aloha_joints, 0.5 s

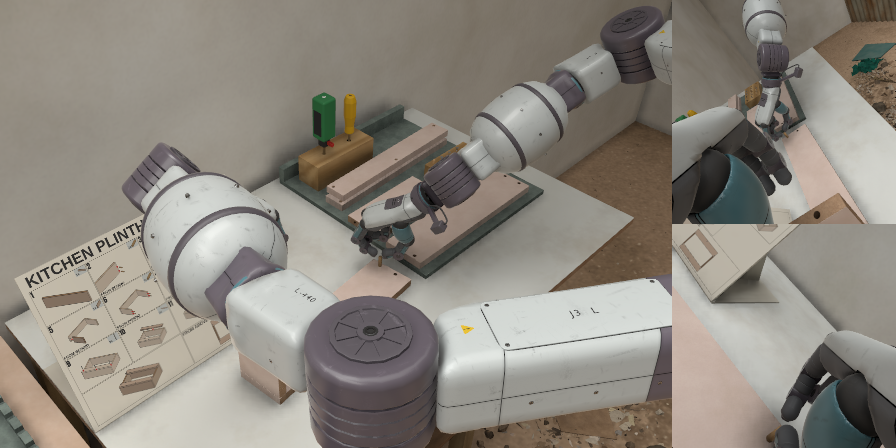R joints 84 43 -106 99 27 -45 73, 714 -132 43, 7 -2 -100, 96 26 7, 0, tips 24 44 133, 27 72 136, 9 56 79. L joints 100 47 -95 75 128 -73 -80, 742 252 294, 1 -1 -100, 16 99 -1, 50, tips 21 -23 153, 30 -93 154, 6 -93 154. Torso joints 546. Base. Camera 190 902 1078, 40 -66 -63, -85 -52 0
[1.751, 0.819, -1.664, 1.303, 2.227, -1.279, -1.389, 0.42, 0.021, -0.023, 0.153, 0.030, -0.093, 0.154, 0.006, -0.093, 0.154, 1.469, 0.748, -1.850, 1.725, 0.463, -0.790, 1.275, 0.00, 0.024, 0.044, 0.133, 0.027, 0.072, 0.136, 0.009, 0.056, 0.079, 0.546, 0.000, 0.000, 0.000]

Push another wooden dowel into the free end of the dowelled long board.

[1.752, 0.820, -1.664, 1.304, 2.227, -1.278, -1.387, 0.42, 0.021, -0.023, 0.153, 0.030, -0.092, 0.154, 0.006, -0.092, 0.154, 1.464, 0.720, -1.840, 1.676, 0.484, -0.773, 1.253, 0.04, 0.024, 0.041, 0.133, 0.026, 0.076, 0.135, 0.009, 0.055, 0.091, 0.546, 0.000, 0.000, 0.000]
